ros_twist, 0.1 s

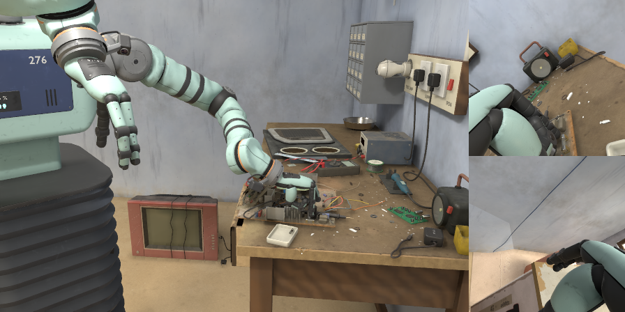R 505 32 287, 0 0 -100, 100 0 0, 81, tips 13 -10 103, 18 89 104, 3 90 105. L 424 503 28, 27 22 -94, -53 -78 -33, 0, tips 18 -37 67, 14 -40 105, 5 -37 63. Camera 972 -134 422, -76 58 -30, 61 79 -1

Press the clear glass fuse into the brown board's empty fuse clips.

right_twist: {linear: {x: 0.000, y: 0.000, z: 0.000}, angular: {x: 0.00, y: 0.00, z: 0.00}}
right_gripper: {position: 0.081}
right_thumb: {thumb_x: 0.000, thumb_y: 0.000, thumb_z: 0.000}
right_index: {index_x: 0.000, index_y: 0.000, index_z: 0.000}
right_middle: {middle_x: 0.000, middle_y: 0.000, middle_z: 0.000}
left_twist: {linear: {x: -0.010, y: -0.002, z: -0.021}, angular: {x: 0.00, y: 0.00, z: 0.00}}
left_gripper: {position: 0.000}
left_thumb: {thumb_x: 0.000, thumb_y: 0.000, thumb_z: 0.000}
left_index: {index_x: 0.000, index_y: 0.000, index_z: 0.000}
left_middle: {middle_x: 0.000, middle_y: 0.000, middle_z: 0.000}
